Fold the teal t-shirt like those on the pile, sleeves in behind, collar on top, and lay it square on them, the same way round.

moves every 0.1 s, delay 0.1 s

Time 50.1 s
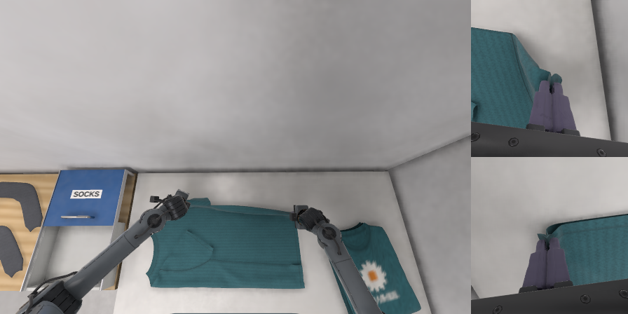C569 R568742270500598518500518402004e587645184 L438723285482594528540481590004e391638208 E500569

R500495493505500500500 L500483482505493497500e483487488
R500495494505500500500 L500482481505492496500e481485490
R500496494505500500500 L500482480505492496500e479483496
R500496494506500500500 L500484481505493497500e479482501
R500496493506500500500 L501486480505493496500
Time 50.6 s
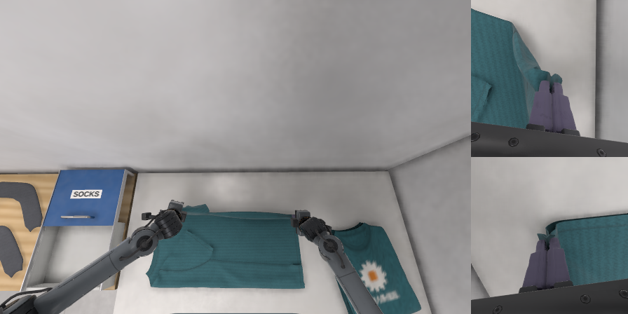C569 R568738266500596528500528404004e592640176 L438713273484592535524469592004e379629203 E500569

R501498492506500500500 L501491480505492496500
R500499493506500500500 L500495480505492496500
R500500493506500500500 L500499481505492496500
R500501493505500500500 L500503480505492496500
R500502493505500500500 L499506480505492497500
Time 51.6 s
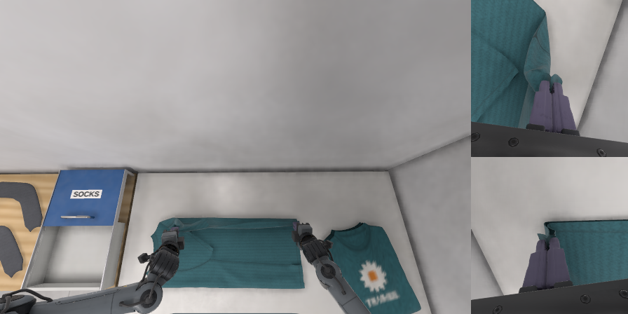C569 R569740258500588547500547412004e594634167 L438717251485587548492451587004e378627204 E500569

R500504494505500500500 L500519482505493496500
R501505494504500500500 L501519482505493497500
R500505494504500500500 L500518482504493497500
R500504495505500500500 L501517483504493497500
R500504495505500500500 L500516484504494497500
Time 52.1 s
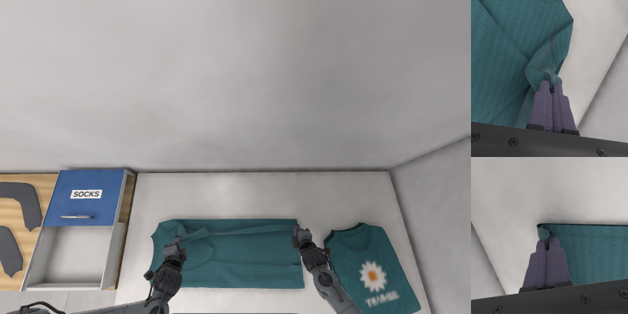C569 R569742255500584554500554416004e593634165 L438726242484584553479445581004e382631198 E500569

R500504495504500500500 L500516483504495497500
R501505495503500500500 L500515484503495497500
R500504495503500500500 L500514485503495497500e510506494
R500504495504500500500 L500513486503495497500
R500504496504500500500 L500513487503495498500
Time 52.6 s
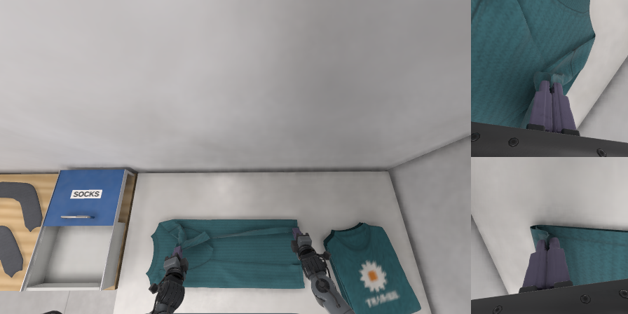C569 R569745252500580560500560420004e591634163 L438736233483580557467441574004e389636192 E500569

R500504496503500500500 L501512486503495498500
R500503496503500500500 L501512487503495498500
R500503496503500500500 L500511489502496498500
R500503496 L499511489502497498500
R500503497502500500500 L500510490502497498500
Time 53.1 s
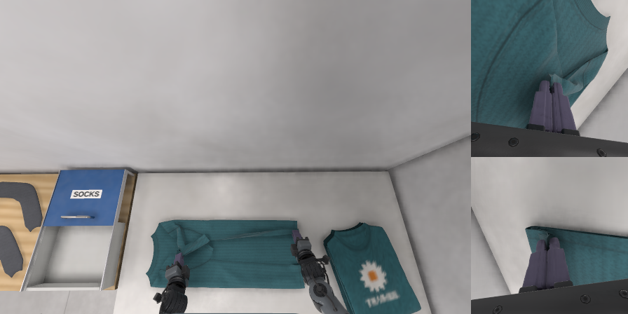C569 R569747250500577564500564423004e590634163 L438742226482578560459439568004e396638187 E500569

R500503498503500500500 L500509490502496498500
R500503498 L500508490502496498500
R499502498502500500500 L500508492502497499500
L501505496
hold
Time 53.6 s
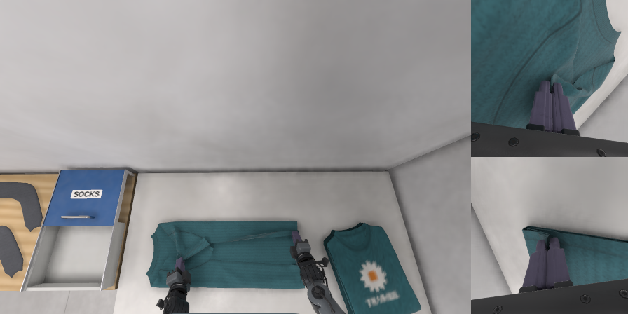C569 R568748249499574567500567426004e588635163 L438746222481577561454438563004e400640184 E500569

R500500500
hold
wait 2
R501500500
hold
R501500500
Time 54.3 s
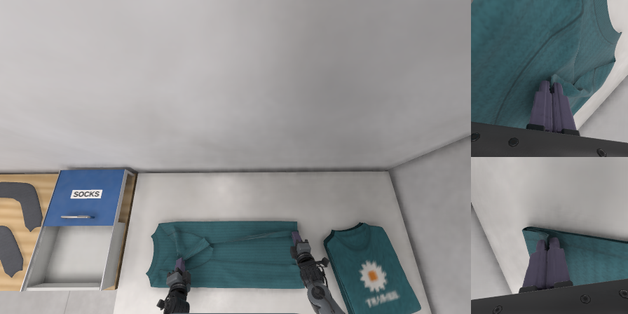C569 R569748249500574567500567426004e588635162 L438746222480577561454438563004e400640184 E500569

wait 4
L500500497
R500500499 L500500495
R500500498 L500500493
R500500497 L501500493
L501501494
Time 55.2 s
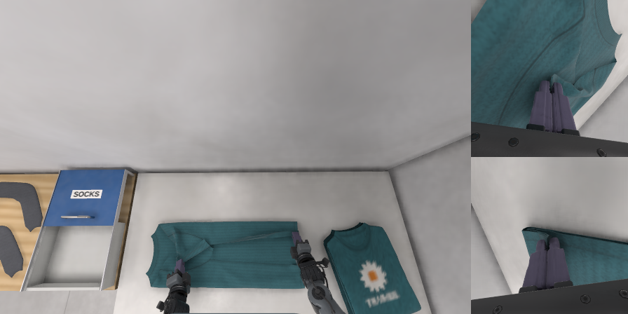C569 R569748249500574567500567426004e588635162 L438746220480577561454438563004e401640183 E500569

R500500499 L500501495
hold
L500501499
hold
hold
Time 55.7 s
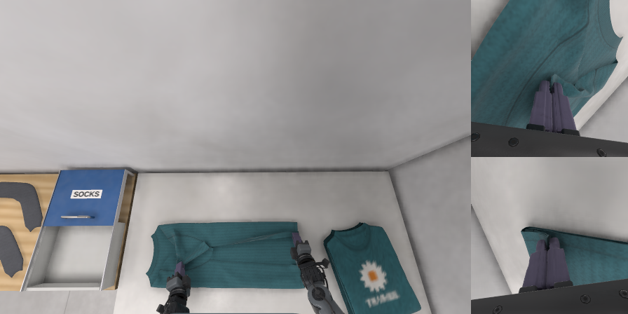C569 R569748248500574567500567426004e588634162 L438747218481577561454438563004e402640182 E500569

hold
R500499500500500500514 L499499500500500500514
R500498500500500500516 L500499499500500500516
R500497499 L500498498
R501497498500500500524 L500497498500500500519
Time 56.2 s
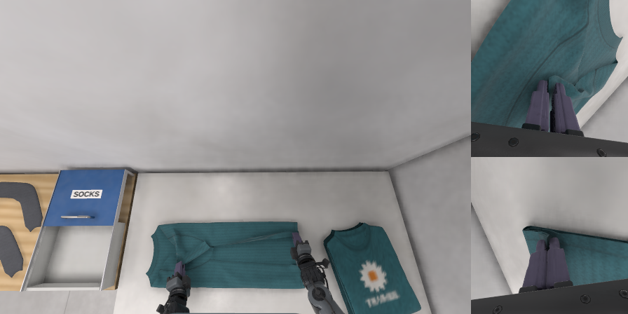C569 R569747248500574567500567426004e588634162 L438746217480577561454438563017e402640182 E500569

R501497498 L500497498
R500496499500500500516 L501497498500500500504
R500496498 L502497497
R500497496500500500504 L502496495500500500504
R500497495 L503496494
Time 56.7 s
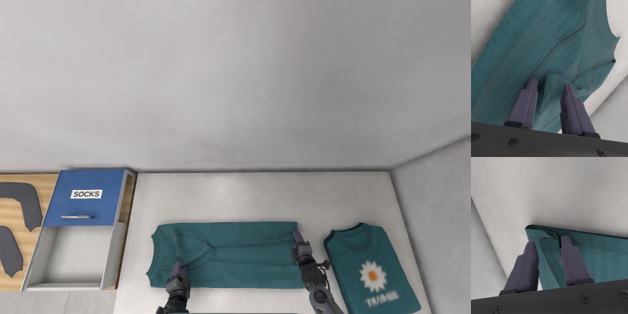C569 R569745247500575567500567425036e589633160 L438745216480577561454438563036e401640181 E500569

R500495495500500500503 L502496493
R500494493498500500500 L503495492498500499500
R500493491495500500503 L503493491496500498505
R499491489493500500500 L502492489494500498500
R500490488492500500500 L502491488493500498503
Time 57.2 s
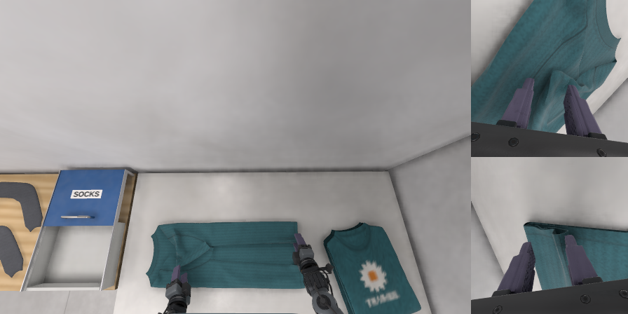C569 R569742243500578563500563422042e591630157 L440742211482580558453441566041e399638180 E500569

R500489487491500500500 L502489487492500498500
R500487487490500500500 L501488488491500497500
R498486487489500500500 L500487490491500497500
R497486488489500499505 L500487490491500497500
R496486489489500500500 L500487490490500496500
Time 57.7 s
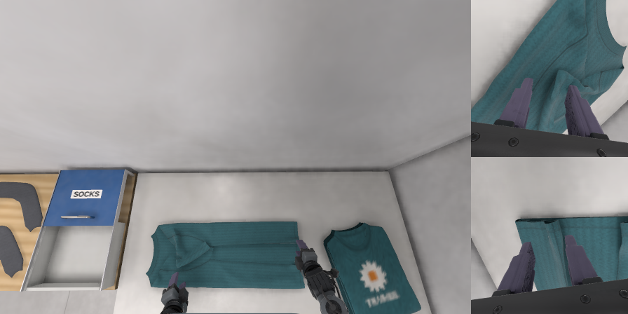C569 R568735236500588547500547412042e597623153 L441735205486589544450455574044e390633180 E500569

R496486489489500500500 L499487492490500497500
R495487491490500500500 L498488494491500497500
R495489493491500500500 L498489495493500497500
R495491495493500500500 L497490496494500498500
R496492496494500500500 L498492497494500498500
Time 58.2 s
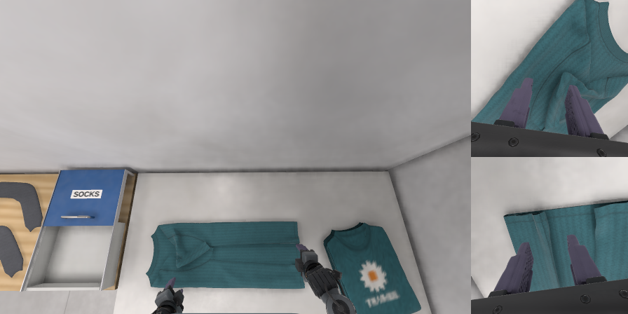C569 R566728230500596529500529404047e601619152 L439728201491596527448472581044e379624183 E500569

R498495497 L499495499
R499499499499500500503
R500500500
hold
hold
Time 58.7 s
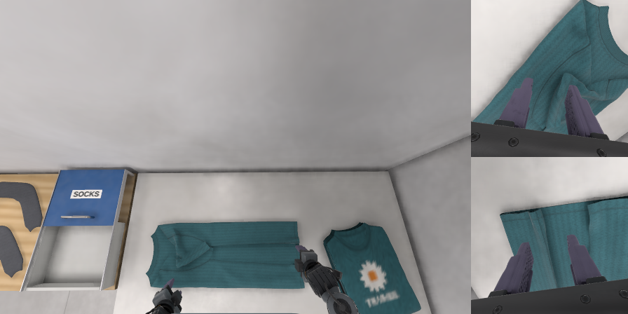C569 R565726230500597526500526403047e601619152 L439726200492597525448475581044e377623184 E500569

R500500500500500500503
R500500500500500500494
hold
hold
R496501496500506502491 L501501500499502500490
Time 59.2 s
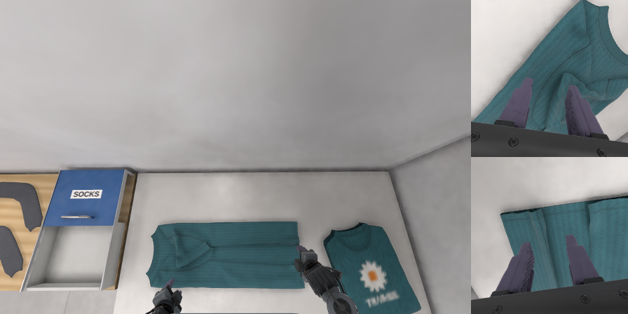C569 R565726230500597526500526403044e601619152 L439726200492597525448475581044e377623184 E500569

R492501493499512503500 L502501499499503500500
R490502491498514503500 L501501498499503500500
R490502491499514504500 L502502498499504500500
R491501491499515504500 L502502499499504500500
R491501491499515503500 L502501498499504500500
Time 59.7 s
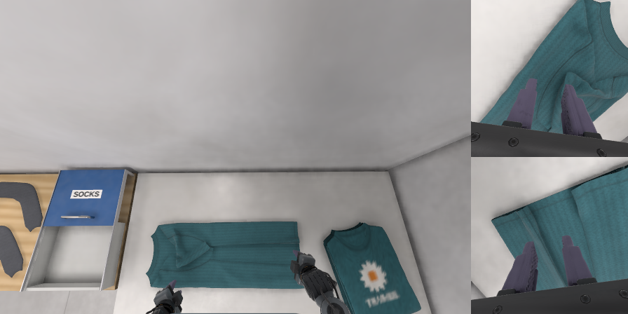C569 R560727225500597524474523406034e593620147 L440727200494597523453477585034e377623185 E500569

R490502492499515503500 L502501498499504500500
R490502491499515504500 L502502499498504500500
R490501491499515504500e478499490 L502502499498504500500
R490501491498516503500 L502501499499504501500
R489502490498516503500 L502501497499504501500
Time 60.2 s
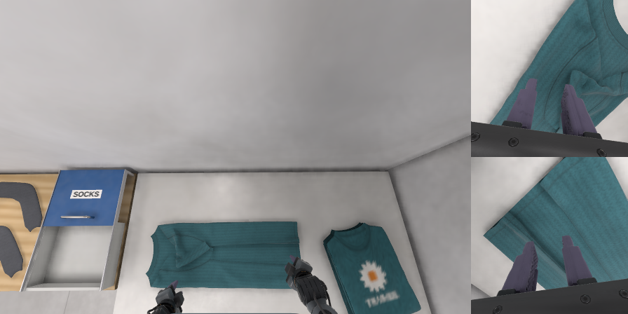C569 R555728221500598522449519416034e584619143 L441728199495598521459478589034e377623186 E500569

R490502490499516504500 L503502498499504500500
R490502490499516504500 L502502499499505500500
R489502491499516503500 L501501499499505500500
R489501491499517503500 L502501499498504500500
R488501490499517503500 L502502498498504500500
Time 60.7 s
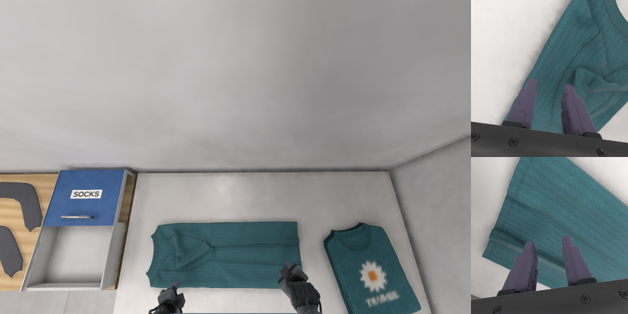C569 R548729215500598519422512438034e570618138 L442729198496598519468481593034e377623187 E500569

R489502490498517503500 L503502498499504500500
R489502490498517503500 L502501498499505500500
R490502490499517503500 L503501498498505500500
R489502490499517503500 L502502498498504500500
R489502490499517503500 L502502499499504500500
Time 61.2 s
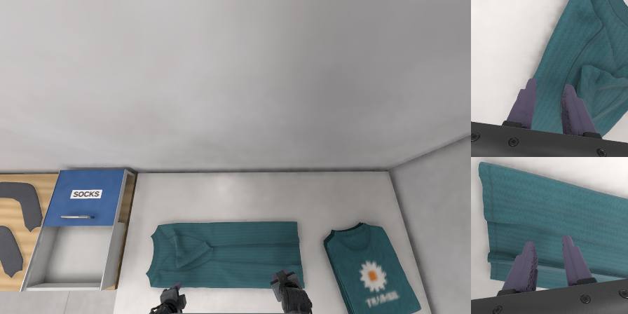C569 R542730209500599517406506467034e559615136 L444730197498599517476483596034e377624188 E500569

R488501490499518503500 L502502499499505500500
R488501490498518503500 L503502498499505500500
R488502490498517503500 L502502498498504500500
R489502490499518503500e489496499 L502501498498504500500
R489502489499518502500e496497499 L502501498499505501500
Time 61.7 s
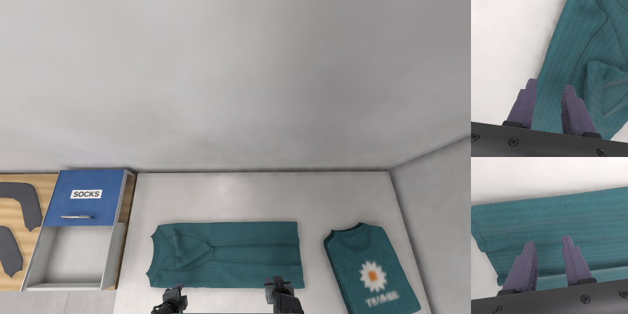C569 R536731204500599514400500501034e548612135 L445731196499599514484486598034e377624189 E500569

R489501489498518502500e501499499 L503502497499505500500
R488502490498518503500e500499499 L503502498498505500500
R488502490499517502500e501500500 L501502499498505500500
R489502489499518502500e499499500 L502502499499504500500
R489502489499518502500e497498500 L502502498499504500500
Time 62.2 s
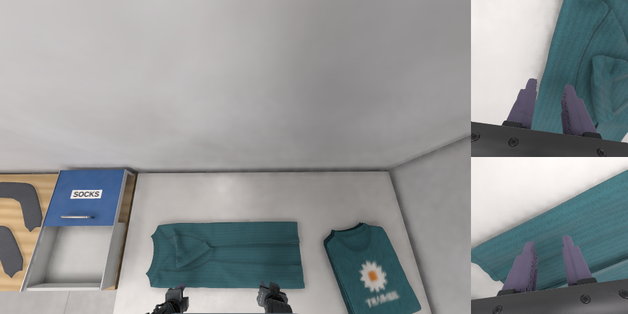C569 R530732199500599512405496531034e548612134 L446732195499599512493488599034e377624190 E500569

R489501490498518502500e498499500 L503501498499505500500
R488501490498518502500e499500500 L502501499499505500500
R489502490499517502500e500501500 L502502498498505500500
R488502490499517502500e500500500 L502502498498504501500
R489502490499517502500e500501501 L502501498499504501500
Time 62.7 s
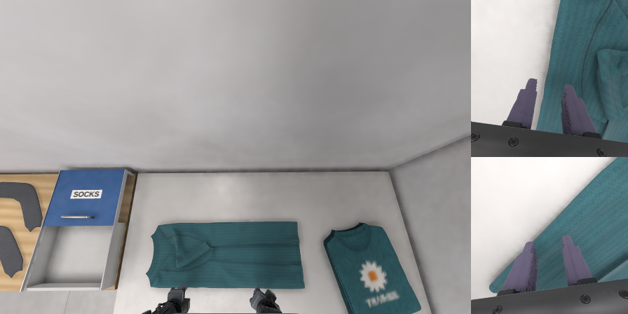C569 R524733193500600509421494562034e548611134 L447733194500600509502491600034e377625191 E500569

R489502490499517502500e500501501 L503501498499505500500
R489502489498518501500e500502501 L502502499498505500500
R489501491498518501500e500502501 L502502499498504500500
R489501491499517501500e500502501 L502502499499504500500
R489501490499516501500e501502501 L502501498499504500500
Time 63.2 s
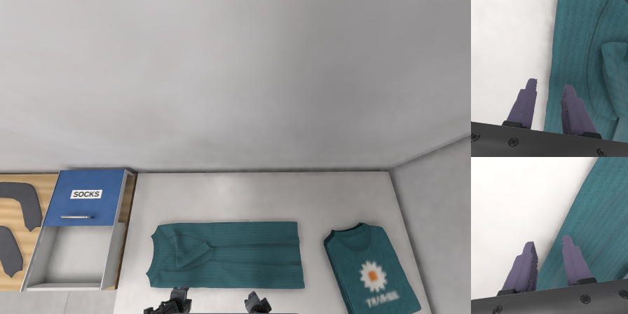C569 R518734188500600507447494584034e547612135 L448734193500600507510493599034e378626192 E500569

R489502490499517501500e500502502 L502501497499504500500
R489502491499517501500e500502502 L502502498499505500500
R490502491498516501500e500503502 L502502498498505500500
R490502491498516501500e500503501 L502501499498504500500
R489501491499516501500e500502501 L501501499499504500500
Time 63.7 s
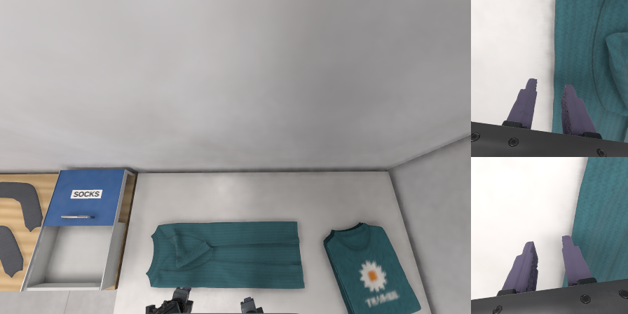C569 R512735182500600504476496597034e548613136 L450735192501600504519496598034e378626192 E500569

R489501490499516501500e500502502 L501502498499504500500
R490501491499516501500e500503502 L502502498499504500500
R490502492499515500500e500504502 L503502499499504501500
R491502492499515500500e500504503 L502501499498504501500
R490501491499515501500e500503503 L502501498498504500500
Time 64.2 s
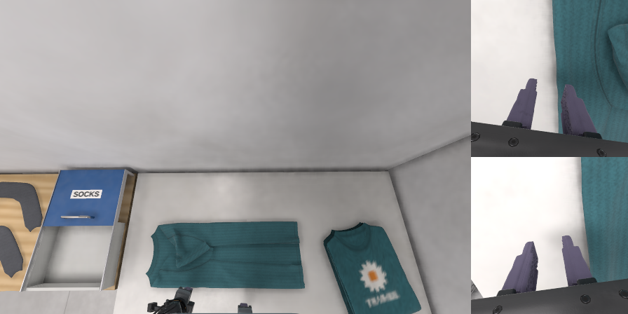C569 R506735178500600502506498600034e547615137 L451736191500600502527498596034e379627193 E500569

R491501491498515500500e500504503 L501501498499504500500
R491501492498514500500e500505503 L502501498499503500500
R491501493499513500500e500504502 L502501499499503500500
R495501495500508500500e500502501
R498501498500503500500e500500501
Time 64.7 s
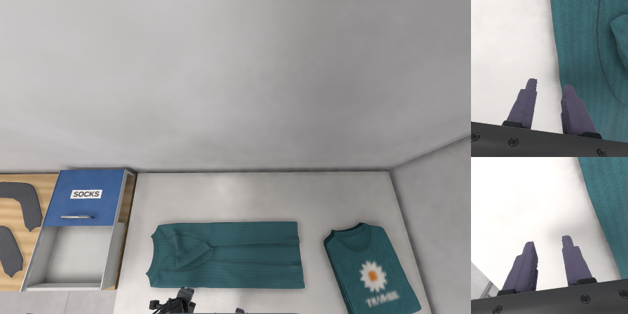C569 R501736173500600500533500594034e547617138 L451736190500600500533500594034e379628194 E500569

hold
hold
hold
Le501499491
Le502497479
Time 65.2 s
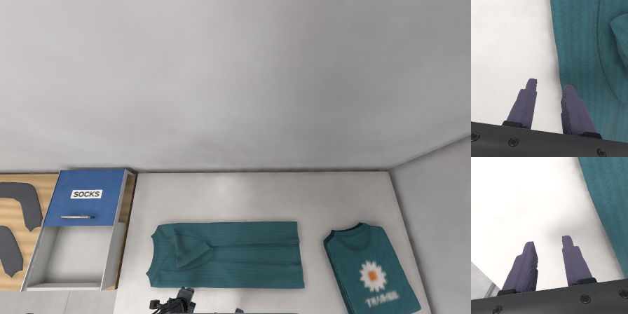C569 R501736173500600500533500594034e547617138 L451736191500600500533500594034e380628194 E500569

Le504496472
Le506496471
Le508496471
Le509495471
Le511495470
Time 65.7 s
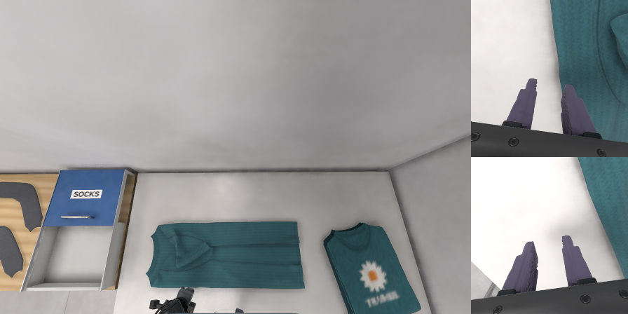C569 R501736173500600500533500594034e547617138 L451736190500600500533500594034e383625177 E500569

Le513495470
Le515494470
Le518493470
L499501499e518494472
Le511496483
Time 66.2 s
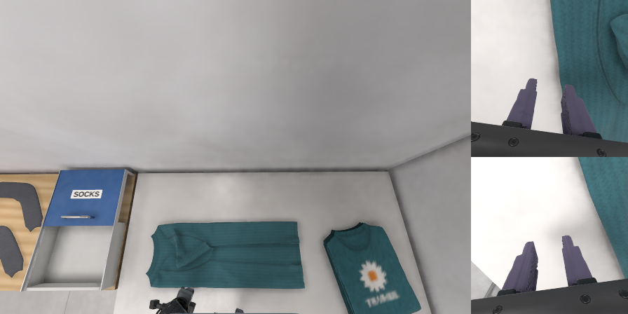C569 R501736173500600500533500594034e547617138 L451736190500600500533500594034e392622160 E500569

hold
hold
hold
hold
B499500499
B499502495
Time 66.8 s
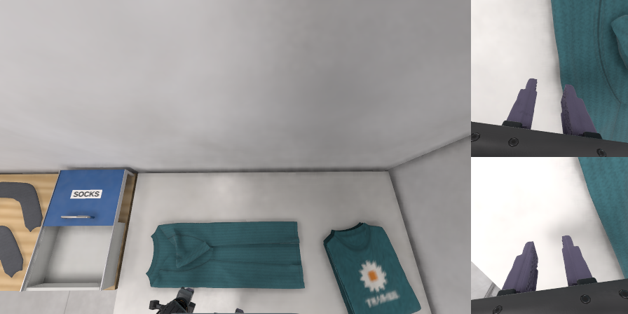C569 R501736173500600500533500594034e547617138 L451736190500600500533500594034e392622159 E500569

B498505487
B497509479
B495512471
B494515463
B494518455
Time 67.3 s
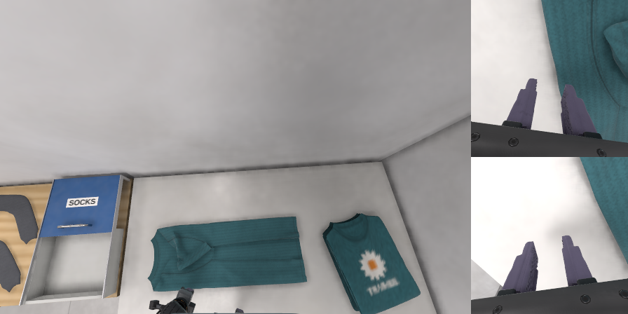C569 R501736173500600500533500594034e547617138 L451736190500600500533500594034e392622159 E500569

B493521449
B492523443
B491525437
B491528432
B490530428
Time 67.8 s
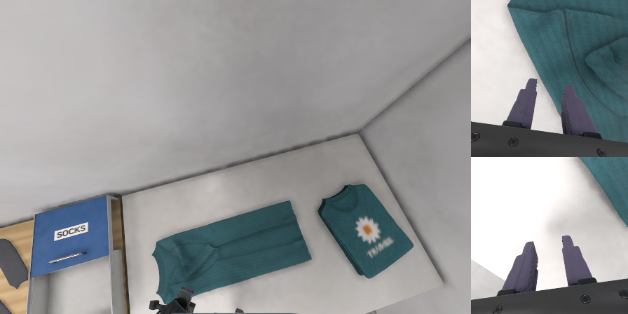C569 R501736173500600500533500594034e547617138 L452736190500600500533500594034e392622159 E500569

B490531425
B490531422
B490532420
B489533419
B489534419
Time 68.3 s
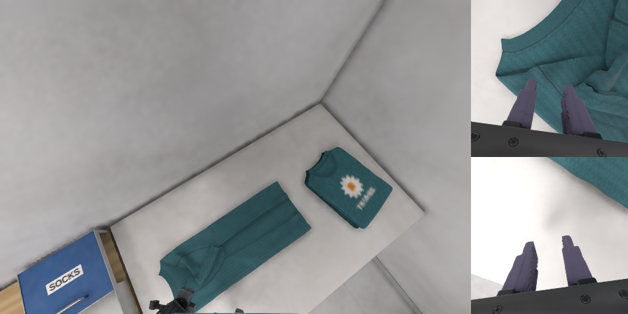C569 R501736173500600500533500594034e551617141 L451736190500600500533500594034e395622157 E500569

B489533419
B490532420
B490531423
B490530426
B491529430
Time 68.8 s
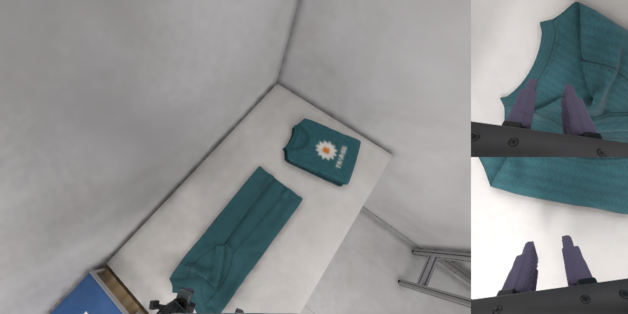C569 R501736173500600500533500594034e551617140 L451736190500600500533500594034e395622157 E500569

B491527434
B491525439
B492522445
B493520452
B494517458
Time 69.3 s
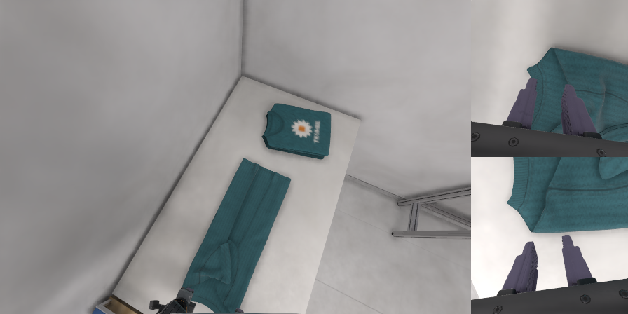C569 R501736173500600500533500594034e549617140 L451736190500600500533500594034e394622158 E500569

B495514465
B496511473
B497507482
B499504490
hold
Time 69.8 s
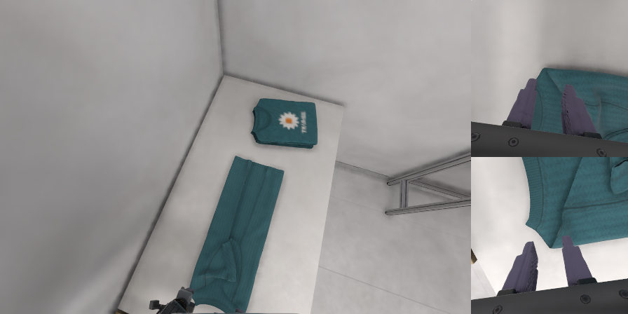C569 R501736173500600500533500594034e548617139 L451736190500600500533500594034e393622159 E500569

hold
hold
hold
hold
R501502500 L501502500
R502504501501500500500 L502504500501500500500
